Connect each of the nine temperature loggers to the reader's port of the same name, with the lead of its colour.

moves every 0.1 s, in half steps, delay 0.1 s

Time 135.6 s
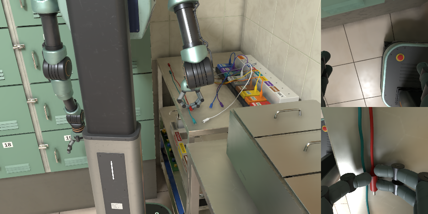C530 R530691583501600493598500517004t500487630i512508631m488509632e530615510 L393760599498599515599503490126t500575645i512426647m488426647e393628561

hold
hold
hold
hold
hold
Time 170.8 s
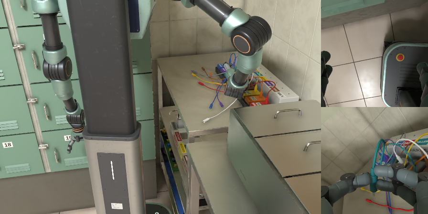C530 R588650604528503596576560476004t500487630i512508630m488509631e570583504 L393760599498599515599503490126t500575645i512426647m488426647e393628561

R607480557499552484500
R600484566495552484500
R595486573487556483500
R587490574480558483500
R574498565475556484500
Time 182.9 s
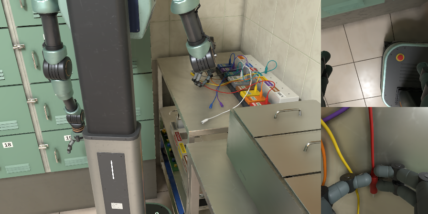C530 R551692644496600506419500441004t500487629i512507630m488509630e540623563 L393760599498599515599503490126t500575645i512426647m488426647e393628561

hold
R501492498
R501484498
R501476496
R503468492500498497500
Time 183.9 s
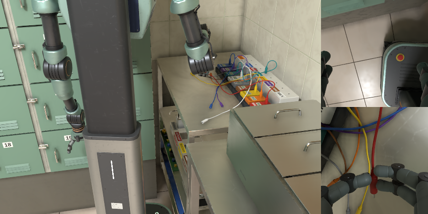C530 R556673642522597506436519426004t500487629i512507630m488509630e538624560 L393760599498599515599503490126t500575645i512426647m488426647e393628561

R568406493496474455500
R588422495494478454500
R603442499494482451500
R613456502494482448500
R616468504494482448500
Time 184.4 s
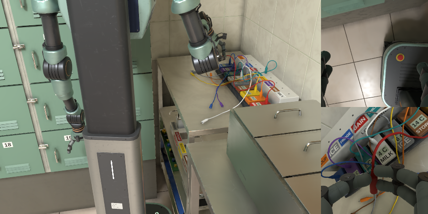C530 R580651641560579511467537413004t500487629i512507630m488509630e542623558 L393760599498599515599503490126t500575645i512426647m488426647e393628561

R615478506492482450500
R618484508492478447500
R617492507487474443500
R609502504484472441500
R593516502477468441500
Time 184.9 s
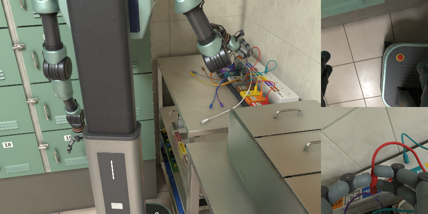C530 R612646644588543520504536407004t500487629i512507630m488509630e552619553 L393760599498599515599503490126t500575645i512426647m488426647e393628561

R573530499470464443500
R544536498468466452500
R524540498471470461500
R507540498484482481500
R500534497
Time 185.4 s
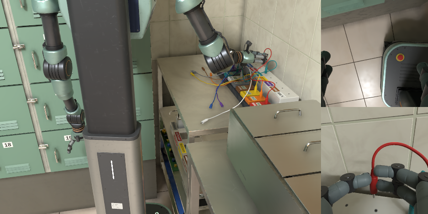C530 R627654645591510540541501409004t500487629i512507630m488509630e553618550 L393760599498599515599503490126t500575645i512426647m488426647e393628561

R497518498
R497504498500500500500
hold
hold
R500496497
hold
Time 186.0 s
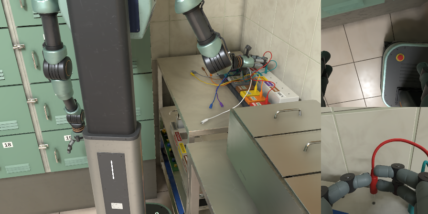C530 R627658645590510541542500409004t500487629i512507630m488509630e552619551 L393760599498599515599503490126t500575645i512426647m488426647e393628561

R498494499
hold
R500496497
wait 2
R492504497498500499500
R488512496497502498500
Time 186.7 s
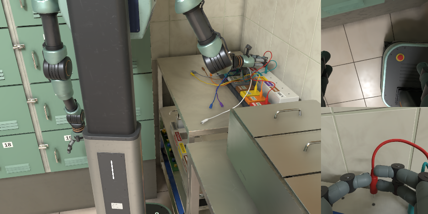C530 R627657645590510541542500409004t500487629i512507630m488509630e552619551 L393760599498599515599503490126t500575645i512426647m488426647e393628561

R492512497497502498500
R500508500
R503508500
R501508498
R498510496
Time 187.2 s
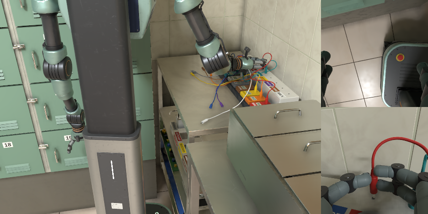C530 R627661645591510540541498409004t500487629i512507630m488509630e550620554 L393760599498599515599503490126t500575645i512426647m488426647e393628561

R497512498
hold
R498506496
hold
hold
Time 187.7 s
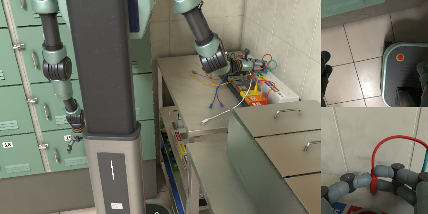C530 R627662645591510541541498409004t500487629i512507630m488509630e549620555 L393760599498599515599503490126t500575645i512426647m488426647e393628561

hold
hold
R496512495t500511494i500492496m500491495
R495524494t500515491i500489494m500487493
R493532492t500516490i500488493m500487492
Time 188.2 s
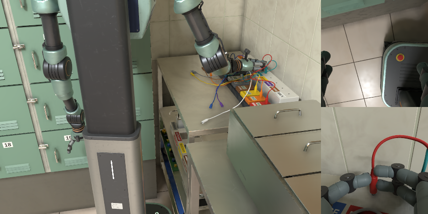C530 R627663645591510541541498409004t500487629i512507630m488509630e549620555 L393760599498599515599503490126t500575645i512426647m488426647e393628561

R492538491t500516489m500486492
R493534492t500517489
R493528492i500488493
R498516493
R500504493
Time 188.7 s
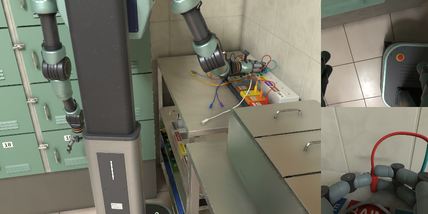C530 R626664645591510541541499409003t500488630i512507630m488510631e548620556 L393760599498599516599503490126t500575645i512426647m488426647e393628562

R502500494
R502498494
hold
R499498494
hold
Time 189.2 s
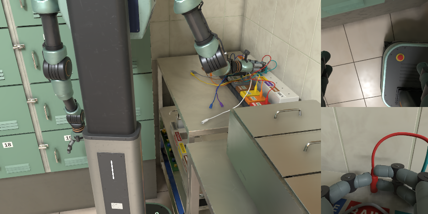C530 R626664645591511541541498409003t500488630i512507630m488509631e549620555 L393760599498599515599503490126t500575645i512426647m488426647e393628561

hold
Rt500515490i500489493m500487492
Rt500506495i500498497m500496496
Rt500496500i500508500m500506499
Rt500492501i500511501m500509500
Rt500492501i500512501m500510500
Rt500493501i500507501
Rt500498499m500507501
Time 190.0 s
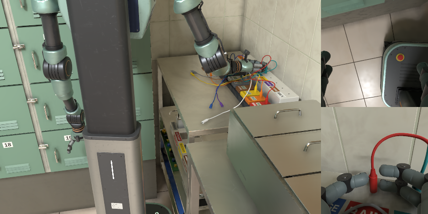C530 R626664645591511541541498409016t500482630i512516631m488514630e549620555 L393760599498599515599503490126t500575645i512426647m488426647e393628561

Rt500500499m500507502
Rm500507502
Rt500501500m500508502
hold
R502498494m500508502
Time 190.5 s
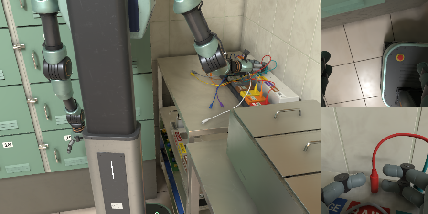C530 R626664645591511540541498409021t500480630i512519631m488517629e549620555 L393760599498599515599503490126t500575645i512426647m488426647e393628561

hold
Rm500508503
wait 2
R492494487
R481486481
R469476477
R465464479504498501500
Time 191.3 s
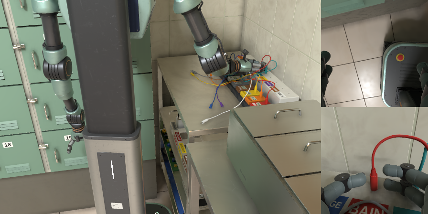C530 R623663643591511540540498409023t500480630i512519631m488522632e548621550 L393760599498599515599503490126t500575645i512426647m488426647e393628561

R466460485530500513500m500498499
R468464486557504527500m500495499
R465466484573506536500m500494498
R461468479580508539500m500496499
R455472474582510543500
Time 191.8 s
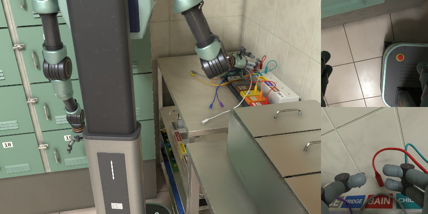C530 R615654639590512542535538414022t500480630i512519631m488521631e549620541 L393760599498599515599503490126t500575645i512426647m488426647e393628561

R448478469581512545500
R445488464580514547500
R440496460580516549500
R439500455579522551500
R441504452576528551500
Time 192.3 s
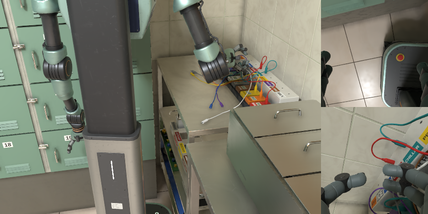C530 R601650631588519543496594466022t500480630i512519631m488519631e545619529 L393760599498599515599503490126t500575645i512426647m488426647e393628561

R448510449572534551500
R454510448569540551500
R456514448568546550500
R458516449565550550500
R458518452560552547500
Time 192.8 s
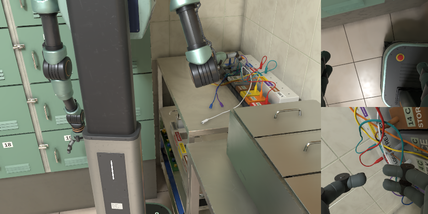C530 R587653617588536531454579539022t500480630i512519631m488519631e535620521 L393760599498599515599503490126t500575645i512426647m488426647e393628561

R458520452558556546500
R457522454558560546500
R455524457556564546500
R454524458552566544500
R454522461550568540500
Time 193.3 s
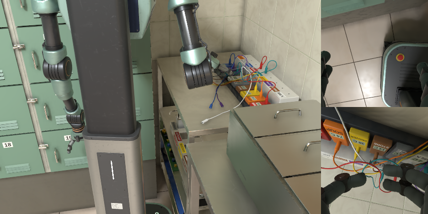C530 R575660604578562512468522592022t500480630i512519631m488519631e530619517 L393760599498599515599503490126t500575645i512426647m488426647e393628561

R453520463549572538500
R452518464544574538500
R453518463541578535500
R458518466538578533500
R460516470535578531500
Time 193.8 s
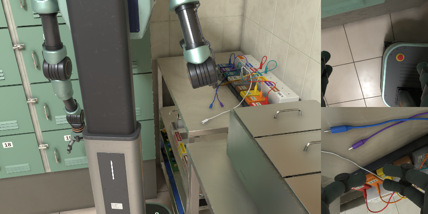C530 R561666593554584498536479591022t500480630i512519631m488519631e534617515 L393760599498599515599503490126t500575645i512426647m488426647e393628561

R463516470530580527500
R466518472527580525500
R469518475525580523500
R471518479522580524500
R474520478518584523500
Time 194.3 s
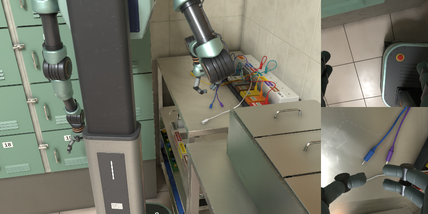C530 R551672585528596493591476534022t500480630i512519631m488519631e548609511 L393760599498599515599503490126t500575645i512426647m488426647e393628561

R474520478515588523500
R474518478512588524500
R479514482506582522500
R483510485504568518500
R489506492502542511500
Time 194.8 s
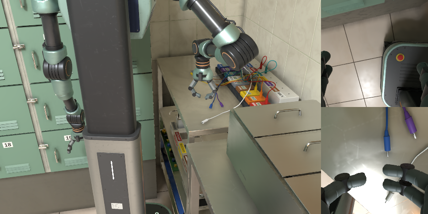C530 R544677580502600494590496457022t500480630i512519631m488519631e564596510 L393760599498599515599503490126t500575645i512426647m488426647e393628561

hold
hold
R500498500
hold
B500500499
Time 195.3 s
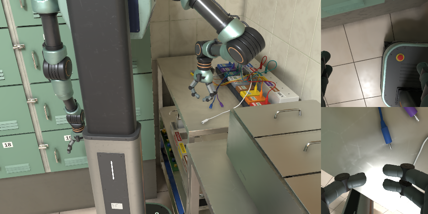C530 R542678579496600495581500441022t500480630i512519631m488519631e568593511 L393760599498599515599503490126t500575645i512426647m488426647e393628561

B499502490
B498505473
B496508455
B495511445
B495511442
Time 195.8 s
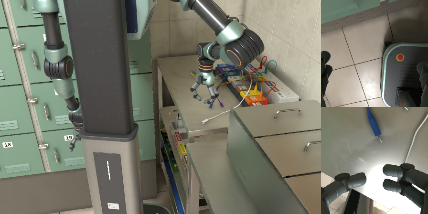C530 R544678571495600495576500435022t500480630i512519631m488519631e564593502 L396760603499599515598504483126t500575645i512426647m488426647e393628565

B495510445
B496508457
B498505475
hold
hold
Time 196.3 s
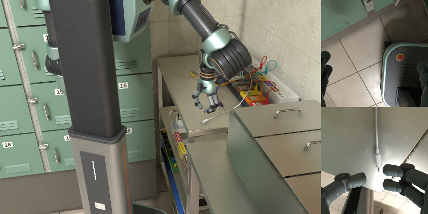C530 R542678553495600496564500423022t500480630i512519631m488519631e550593482 L402760610502599515594503466126t500575645i512426647m488426647e394628574

hold
hold
hold
hold
R496498489
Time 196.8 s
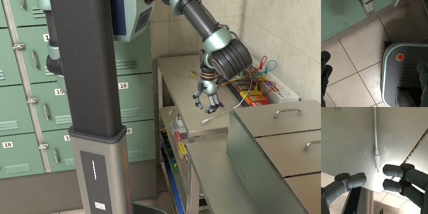C530 R543678554495600496564500423022t500480630i512519631m488519631e551593482 L403760610502599515594503466126t500575645i512426647m488426647e394628574

R494498481
R496498485
hold
hold
R497498500
